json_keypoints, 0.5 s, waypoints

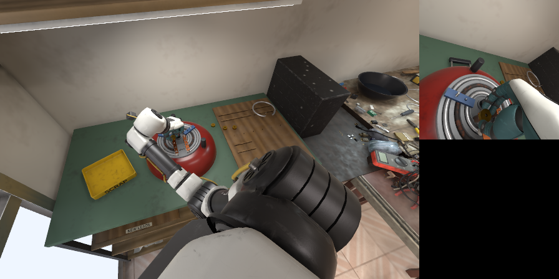R 475 -342 144, 0 0 -100, 29 -96 0, 16, tips 16 31 124, 24 63 125, 6 61 125, -10 40 60, -21 40 54. Base. Head -51 51. Camera 39 -62 732, 40 -49 -78, -78 -63 0
{"arm": {"points": [475.6, -342.1, 264.0, 469.9, -325.0, 144.0, 480.2, -359.8, 144.1], "thumb": [16.0, 30.9, 124.4], "index": [23.8, 63.2, 125.3], "middle": [6.1, 61.2, 124.7], "ring": [-9.5, 40.4, 59.8], "little": [-20.9, 39.8, 54.3]}, "base": [0.0, 0.0, 0.000], "head": [-0.890, 0.888]}

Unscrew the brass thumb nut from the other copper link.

{"arm": {"points": [474.9, -343.7, 264.5, 464.7, -341.3, 144.5, 485.4, -346.1, 144.5], "thumb": [15.8, 48.1, 118.9], "index": [22.2, 54.7, 122.7], "middle": [5.8, 55.9, 122.2], "ring": [-9.5, 41.4, 57.3], "little": [-21.1, 40.8, 52.0]}}
